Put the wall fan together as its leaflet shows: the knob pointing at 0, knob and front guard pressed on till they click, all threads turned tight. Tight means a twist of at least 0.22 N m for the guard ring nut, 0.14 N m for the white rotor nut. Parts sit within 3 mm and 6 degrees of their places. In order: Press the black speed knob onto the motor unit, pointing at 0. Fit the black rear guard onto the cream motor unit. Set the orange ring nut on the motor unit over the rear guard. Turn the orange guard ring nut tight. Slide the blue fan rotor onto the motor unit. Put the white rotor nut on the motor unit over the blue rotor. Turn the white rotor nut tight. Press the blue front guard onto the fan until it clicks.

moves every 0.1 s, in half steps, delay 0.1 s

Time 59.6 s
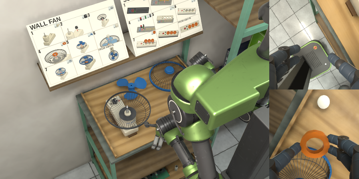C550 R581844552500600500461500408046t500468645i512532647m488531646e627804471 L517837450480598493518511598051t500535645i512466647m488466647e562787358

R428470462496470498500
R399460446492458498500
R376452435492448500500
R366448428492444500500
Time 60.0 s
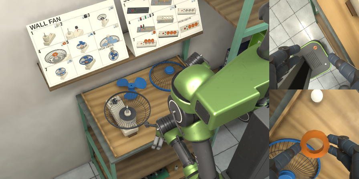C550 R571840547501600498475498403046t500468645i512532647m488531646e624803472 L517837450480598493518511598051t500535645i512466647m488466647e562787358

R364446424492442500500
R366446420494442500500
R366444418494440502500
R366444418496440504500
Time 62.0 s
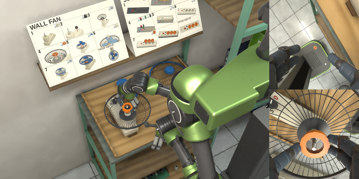C550 R483823492501600500588500453046t500468645i512532647m488531646e581786469 L517837449480598493518510598051t500535645i512466647m488466647e562787358

R502518500
hold
R504500498
hold
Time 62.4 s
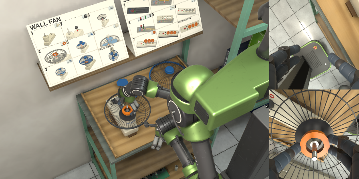C550 R482828492501600500588500453046t500468645i512532647m488531646e581787468 L517837450480598493518510598051t500535645i512466647m488466647e562787358

hold
hold
hold
R504498500
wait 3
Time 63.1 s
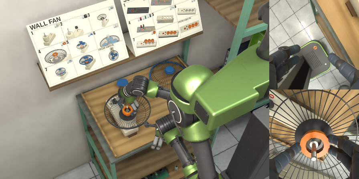C550 R483828492500600500588500453046t500468645i512532647m488531646e582787468 L517837450480598493518510598051t500535645i512466647m488466647e562787358

R502500500
R502504500500500502500
R502508500
R502510498
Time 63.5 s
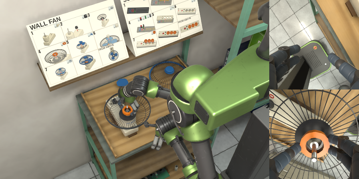C550 R483829492500600500588500453046t500468645i512532647m488531646e582787468 L517837450480598493518510598051t500535645i512466647m488466647e562787358

R502510498
R502510498
R502512500
R504512500
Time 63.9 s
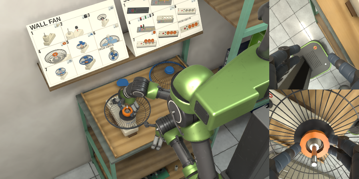C550 R483830492500600500588500453046t500468645i512532647m488531646e582787468 L517837450480598493518510598051t500535645i512466647m488466647e562787358

R504512500
R504498500
hold
hold
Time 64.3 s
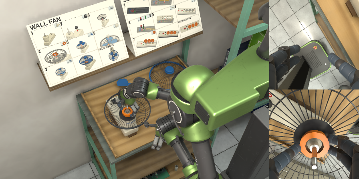C550 R483831492500600500588500453046t500468645i512531646m488530646e582787468 L517837449480598493518510598051t500535645i512466647m488466647e562787358

hold
hold
hold
R504498500500546500500
R502500500498592500500
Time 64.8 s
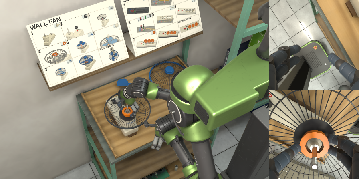C550 R482831492500600500588500453046t500468645i512531646m488530646e582787468 L517837449480598493518510598051t500535645i512466647m488466647e562787358

R502500500500628500500
R500500502500636502500
R502498502502638502500
R502498502500638502500
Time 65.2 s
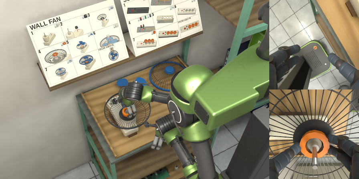C550 R483832492500600499544499410046t500468645i512531646m488531646e576782466 L517837450480598493518510598051t500535645i512466647m488466647e562787358

R502498504500640500500
R502498504500632500500t500507499i500493499m500494499
R504498504502594498500t500502500i500497500m500498500
R506498502502542500500t500499500i500501500m500501500
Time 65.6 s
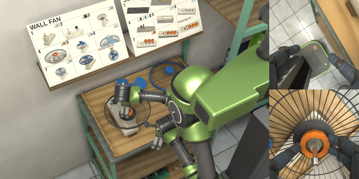C550 R483832492499600500465499406046t500468645i512532646m488531646e562768467 L517837449480598493518510598051t500535645i512466647m488466647e562787358

R504500500500470500500t500497500i500501500m500502500
R504500500498412500500t500496500i500502500m500503500
R504500500498374500500t500495500i500503500m500504500
R504498500500362500500t500495500i500505500m500506500
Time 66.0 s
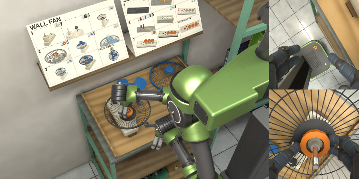C550 R483832492500600500465500406051t500466645i512535647m488534647e562768467 L517837450480598493518510598051t500535645i512466647m488466647e562787358

R504498498502358502500i500503500m500504500
R502498498502360502500t500501500i500499500m500499500
R502498500502360502500t500506500i500495500m500495500
R502498500502368502500t500503500i500497500m500497500
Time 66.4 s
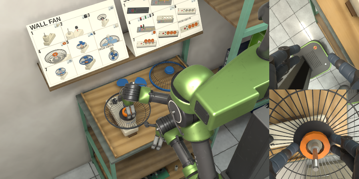C550 R483832492501600499545499411059t500462645i512538647m488538647e576783466 L517837450480598493518510598051t500535645i512466647m488466647e562787358

R502498500502406502500t500505500i500495500m500495500
R502498500502458502500t500500501i500495500m500495500
R504498500500532500500i500495500m500495500
R504500500498588500500t500499500i500495500m500499500
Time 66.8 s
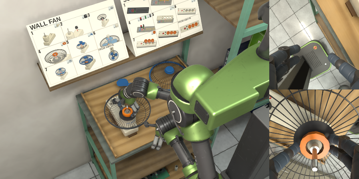C550 R483832492500600500588500452049t500466645i512533647m488533647e582787469 L517837450480598493518510598051t500535645i512466647m488466647e562787358

R502498500500626500500t500504499i500499499m500498499
R500498498500638502500t500508498i500496499m500495499
R500496500502642502500t500511498i500494499m500492499
R500496500502642500500i500493498m500491498
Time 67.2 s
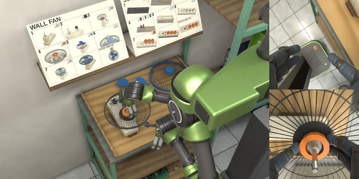C550 R483832492501600499555499416048t500466645i512530647m488533647e576783466 L517837450480598493518510598051t500535645i512466647m488466647e562787358

R500496502502642500500t500509498i500492498m500490498
R502496502502634500500t500507499i500494499m500492499
R502496504502594500500t500502500i500498500m500498500
R502496504502544498500t500499500i500501500m500501500
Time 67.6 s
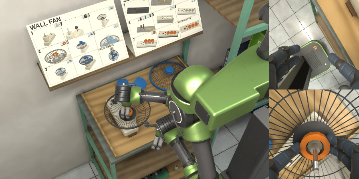C550 R483832492499600499465499406046t500469645i512530646m488533647e563769467 L517837449480598493518510598051t500535645i512466647m488466647e562787358

R500496504500472498500t500498500i500502500m500502500
R500496504500414500500t500497500i500503500m500503500
R504498502500376500500t500496500i500504500m500505500
R506498500502362500500t500494500i500506500m500504500
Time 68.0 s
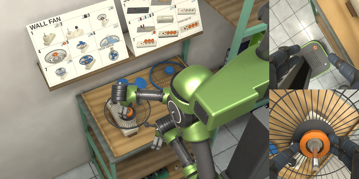C550 R482832492500600499465499406051t500466645i512533647m488535647e562768467 L517837450480598493518510598051t500535645i512466647m488466647e562787358

R506498498502360500500i500505500
R504498498502360500500t500501500i500501500m500499500
R504498500502360502500t500506500i500495500m500496500
R502498502502368502500t500503500i500497500m500497500
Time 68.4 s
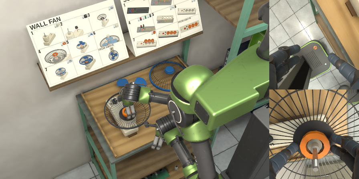C550 R483832492501600499546499411060t500461645i512539647m488538647e576782466 L517837450480598493518510598051t500535645i512466647m488466647e562787358

R502498502502408502500t500505500i500495500m500495500
R502498502502452502500t500505500i500495500m500495500
Ri500495500m500495500
Rt500501500i500495500m500500499
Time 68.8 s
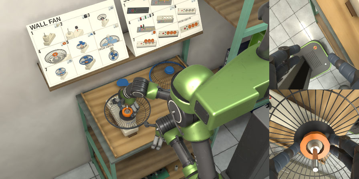C550 R483832492500600500588500453049t500467645i512534647m488534647e582787469 L517837450480598493518510598051t500535645i512466647m488466647e562787358

Rt500499500i500499500
Rt500504499i500498499m500496499
Rt500509498i500495499m500493499
R504498498500508500500t500512497i500493498m500491499
R504498498500546500500i500493499
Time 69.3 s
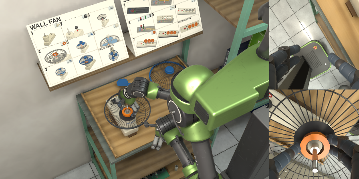C550 R483832492500600500589500454046t500468645i512531646m488533646e583787469 L517837450480598493518510598051t500535645i512466647m488466647e562787358

R506498498500592500500t500510498
R506498498500624500500
R504498496500638500500
R504498496500640500500
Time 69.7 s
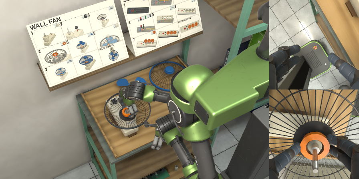C550 R483832492500600499554499416045t500469645i512530646m488532646e579785467 L517837450480598493518510598051t500535645i512466647m488466647e562787358

R502498496500640500500
R502498498502640500500
R502498498502634500500t500507499i500495499m500494499
R502496500502594500500t500502500i500498500m500498500
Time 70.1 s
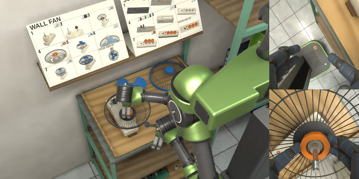C550 R483832492500600500474499403045t500469645i512531646m488533646e566773466 L517837450480598493518510598051t500535645i512466647m488466647e562787358

R500496502500542500500t500499500i500501500m500501500
R498498502500470500500t500498500i500502500m500502500
R498498502498412500500t500497500i500503500m500503500
R502500498500376498500t500496500i500504500m500504500
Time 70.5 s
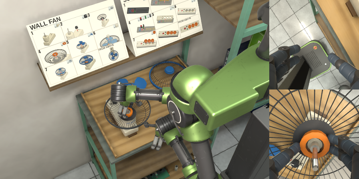C550 R483832492500600500457500410050t500466645i512533647m488534646e560765467 L517837449480598493518510598051t500535645i512466647m488466647e562787358

R506498498502362500500t500494500i500506500
R506498498502360500500t500495500i500506500
R504498500502360500500t500501500i500499500m500498500
R502498500502360500500
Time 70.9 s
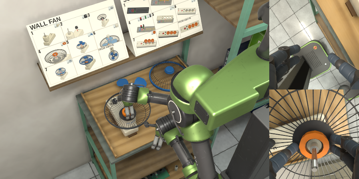C550 R483832492500600500526499403059t500462645i512538647m488537646e573780466 L517837450480598493518510598051t500535645i512466647m488466647e562787358

R502498502502368502500t500504500i500496500m500496500
R502498500502408502500t500505500i500495500m500495500
R504498502500460502500t500505500i500495500m500495500
R504500498500532500500t500505500i500495500m500495500
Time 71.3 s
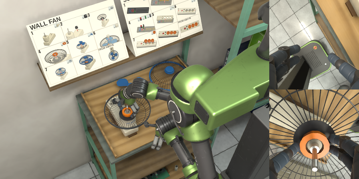C550 R483832492500600501587500451050t500466645i512534647m488533647e582787468 L517837450480598493518510598051t500535645i512466647m488466647e562787358

R504500500498588500500t500499500i500495500m500501500
R502500498500624500500t500499500i500495500m500501500
R502498498500636502500t500502500i500499500m500498500
R502496500502640502500t500508499i500497499m500495499
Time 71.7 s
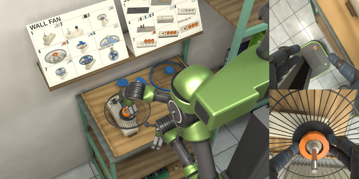C550 R483833492500600499554499416049t500466645i512530647m488533647e579785467 L517837450480598493518510598051t500535645i512466647m488466647e562787358

R500496500502642500500t500511498i500494499m500492499
R500498502500642500500t500511497i500493498m500492498
R502496500500634500500t500508499i500494499m500494499
R504496502502594500500t500502500i500498500m500498500
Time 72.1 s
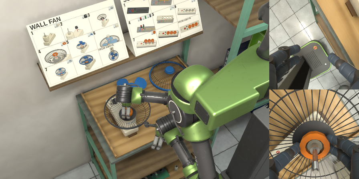C550 R483833492499600499474499403046t500468645i512531647m488532646e566773466 L517837450480598493518510598051t500535645i512466647m488466647e562787358

R504496502502542498500t500498500i500501500m500501500
R502496502500470498500t500497500i500502500m500502500
R502496500500414498500t500496500i500503500m500504500
R504498500500376500500t500495500i500504500m500505500
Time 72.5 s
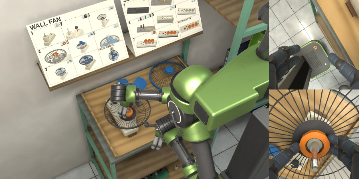C550 R483832492500600500457500410050t500466645i512533647m488533647e560764467 L517837449480598493518510598051t500535645i512466647m488466647e562787358

R506498498502364500500t500495500i500506500
R504498498502360500500i500505500
R504498498502360500500t500501500i500499500m500499500
R502498500502360500500t500505500i500494500m500496500
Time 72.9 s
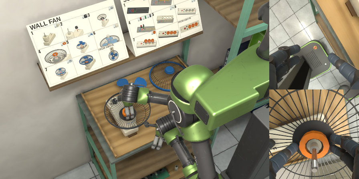C550 R483832492500600500535499406060t500461645i512538647m488538647e573780466 L517837450480598493518510598051t500535645i512466647m488466647e562787358

R502498502502368502500t500503500i500497500m500497500
R502498502502406502500t500505500i500495500m500495500
Rt500505500i500494500m500495500
Rm500495500
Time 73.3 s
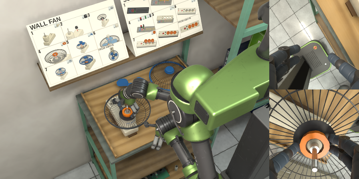C550 R483832492500600500587500451051t500465645i512533647m488534647e582787468 L517837450480598493518510598051t500535645i512466647m488466647e562787358

Rt500500501i500494500m500500499
Rt500503499i500498499m500498499
Rt500507498i500495498m500495499
Rt500511497i500493498m500492499
R502498500500508500500i500492498m500492499
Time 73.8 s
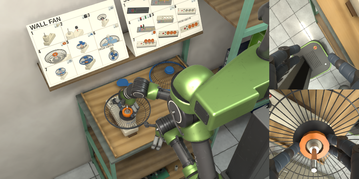C550 R483832492500600500588500453047t500467645i512531647m488532646e583787468 L517837449480598493518510598051t500535645i512466647m488466647e562787358

R504498498500546500500m500492499
R504498498498590500500
R504498498500624500500
R502498498500636500500
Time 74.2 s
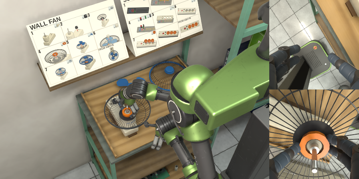C550 R483832492500600500576500435046t500468645i512530646m488532646e581786467 L517837450480598493518510598051t500535645i512466647m488466647e562787358

R502498498502640500500
R502498498502640502500
R500498498500640500500
R500498500500632500500t500507499i500494499m500494499
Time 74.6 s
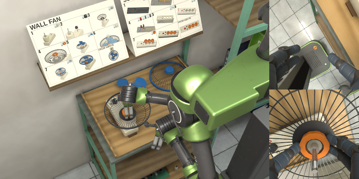C550 R483833492500600500505500400046t500468645i512530646m488532646e570777466 L517837450480598493518510598051t500535645i512466647m488466647e562787358

R502496500500594498500t500502500i500498500m500498500
R502496502500542498500t500499500i500501500m500501500
R500498502498470500500t500498500i500502500m500502500
R500498502498412500500t500497500i500503500m500503500
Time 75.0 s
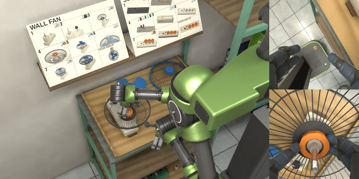C550 R483833492500600500447501415048t500467645i512531647m488533647e558762467 L517837449480598493518510598051t500535645i512466647m488466647e562787358

R504500498498374500500t500496500i500504500m500505500
R506498498500362500500t500495500i500506500
R506498498502360502500
R504498500502360502500t500501500i500499500m500499500
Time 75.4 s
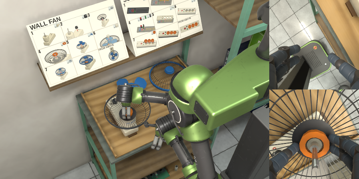C550 R482833492501600499505498400056t500463645i512535647m488537647e569776466 L517837450480598493518510598051t500535645i512466647m488466647e562787358

R502498500502360502500t500506500i500494500m500496500
R502498500502368502500t500503500i500497500m500497500
R502498500502408502500t500505500i500495500m500495500
R502498502500460502500t500505500i500495500m500495500
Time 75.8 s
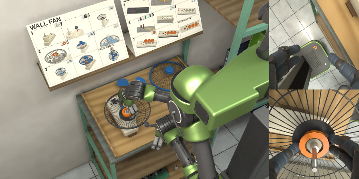C550 R482832492501600499577499436052t500465645i512534647m488535647e580786468 L517837450480598493518510598051t500535645i512466647m488466647e562787358

R502500500500532500500i500495500m500495500
R504500500498588500500t500500501i500499500m500499500
R504500498500624500500t500503499i500497499m500496499
R502500500500636500500t500508499i500495499m500494499
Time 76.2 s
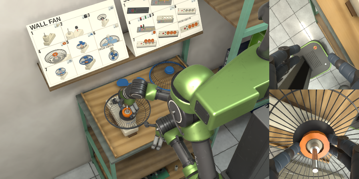C550 R483833492501600499576499435048t500467645i512532647m488533647e580786468 L517837450480598493518510598051t500535645i512466647m488466647e562787358

R502498500502640500500t500511497i500493498m500493498
R502498500502640500500t500510498
R502498500502640500500t500510498i500492499m500492499
R502496500500634498500t500507498i500494499m500494499
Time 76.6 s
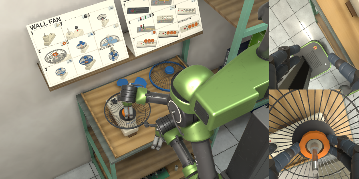C550 R483833492500600499505499400046t500468645i512531646m488531646e570777466 L517837450480598493518510598051t500535645i512466647m488466647e562787358

R502496500500594498500t500502500i500498500m500498500
R502496500500542498500t500499500i500501500m500501500
R502496500500470500500t500498500i500502500m500503500
R502496500500414500500t500497500i500504500m500504500
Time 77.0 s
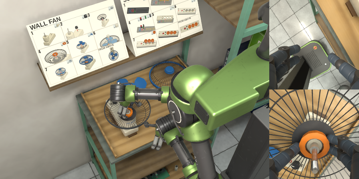C550 R483833492500600500448500415048t500467645i512532647m488532646e558762468 L517837449480598493518510598051t500535645i512466647m488466647e562787358

R504498498500376500500t500496500i500504500m500505500
R506498498502362500500t500495500i500505500m500505500
R504498498502360502500
R504498500502360502500t500501500i500499500m500499500
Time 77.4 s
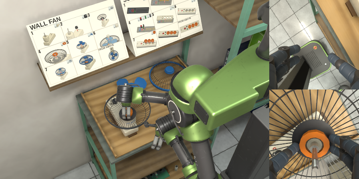C550 R482833492501600499505499400056t500463645i512536647m488536646e569776466 L517837450480598493518510598051t500535645i512466647m488466647e562787358

R502500500500360502500t500506500i500495500m500496500
R502500502502368502500t500503500i500497500m500497500
R502498502502406502500t500505500i500495500m500495500
Rt500505500i500495500m500495500
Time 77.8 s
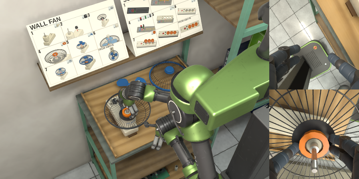C550 R483833491501600499570499429054t500464645i512535647m488535646e580786468 L517837450480598493518510598051t500535645i512466647m488466647e562787358

Ri500495500
Rt500501500i500501500m500501500
Rt500503500i500497500m500498500
Rt500507499i500494499m500495499
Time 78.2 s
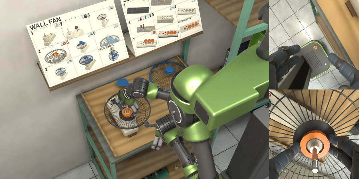C550 R482833492500600500589500454048t500467645i512532647m488533646e582787469 L517837449480598493518510598051t500535645i512466647m488466647e562787358

Rt500510498i500491499m500492499
Rm500492499
Rt500510498m500491499
R504500498500524500500i500492498
R504500500500568500500
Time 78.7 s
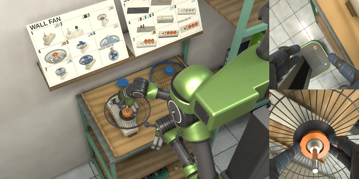C550 R482833492500600500588500453046t500469645i512531647m488532647e582787469 L517837450480598493518510598051t500535645i512466647m488466647e562787358

R504500500500610500500
R504500500500632500500
R504500498500638500500
R504500498500640500500
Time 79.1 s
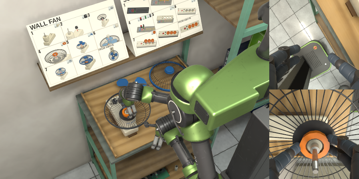C550 R483833492500600499554499416046t500469645i512531646m488532647e577784467 L517837450480598493518510598051t500535645i512466647m488466647e562787358

R504500498500640500500
R504500498500640500500
R504498498502614498500t500505499i500496499m500496499
R504498498500570498500t500500501i500499500m500500501
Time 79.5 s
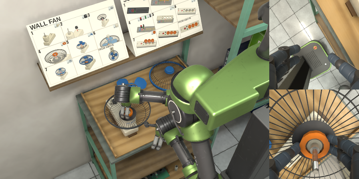C550 R483833492499600499464499407046t500469645i512531646m488532647e564771466 L517837450480598493518510598051t500535645i512466647m488466647e562787358

R502498498500504498500t500498500i500501500m500501500
R502500498498438500500t500497500i500503500m500503500
R502498498500390502500t500497500i500504500m500504500
R504498498500368502500t500495500i500506500m500505500
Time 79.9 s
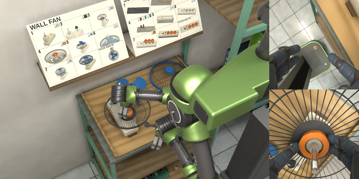C550 R483833492501600499466499406051t500465646i512533646m488534647e560765467 L517837450480598493518510598051t500535645i512466647m488466647e562787358

R504496500502362502500t500495500
R502498500502360502500t500496500
R502498500502360502500t500502500i500498500m500498500
R502500500502360502500
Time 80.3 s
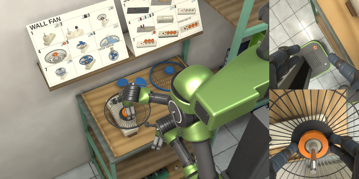C550 R483833491501600499546499411060t500460646i512538646m488538647e574781466 L517837449480598493518510598051t500535645i512466647m488466647e562787358

R502498502502386502500t500505500i500495500m500495500
R504498502502430502500t500505500i500495500m500495500
R504498500500496502500t500505500i500495500m500495500
R504500498500562500500t500505500i500495500m500495500
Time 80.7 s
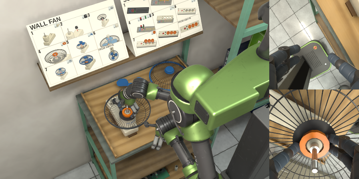C550 R483833492500600500588500453050t500466646i512533647m488533647e582787468 L517837450480598493518510598051t500535645i512466647m488466647e562787358

R504500498498610500500t500501500i500495500m500494500
R502498498500634500500t500503499i500499500m500499499
R502498500500640500500t500507498i500497499m500497499
R502498500502640498500t500512497i500495498m500495498
